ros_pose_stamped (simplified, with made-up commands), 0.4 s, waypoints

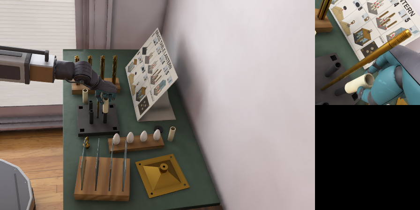R 678 -111 942, 2 -5 -100, 97 26 1, 3, tips 15 31 122, 16 66 123, 7 33 70, -8 29 65, -17 31 57. Base. Camera 348 -1104 1906, 38 63 -67, 91 -39 15
pose: {position: {x: 0.6781, y: -0.1113, z: 0.9417}, orientation: {x: 0.610, y: 0.792, z: -0.015, w: 0.025}}
gripper: {position: 0.0033}
thumb: {thumb_x: 0.0152, thumb_y: 0.0312, thumb_z: 0.1219}
index: {index_x: 0.0158, index_y: 0.0665, index_z: 0.1227}
middle: {middle_x: 0.0068, middle_y: 0.0326, middle_z: 0.0697}
ring: {ring_x: -0.0078, ring_y: 0.0285, ring_z: 0.0651}
little: {little_x: -0.0167, little_y: 0.0309, little_z: 0.0568}
base: {forward: 0.0000, left: 0.0000, turn_left: 0.000}

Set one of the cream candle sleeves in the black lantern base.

pose: {position: {x: 0.6780, y: -0.1110, z: 0.9261}, orientation: {x: 0.610, y: 0.792, z: -0.015, w: 0.025}}
gripper: {position: 0.0000}
thumb: {thumb_x: 0.0159, thumb_y: 0.0424, thumb_z: 0.1179}
index: {index_x: 0.0170, index_y: 0.0561, index_z: 0.1207}
middle: {middle_x: 0.0068, middle_y: 0.0322, middle_z: 0.0701}
ring: {ring_x: -0.0079, ring_y: 0.0288, ring_z: 0.0639}
little: {little_x: -0.0162, little_y: 0.0309, little_z: 0.0574}
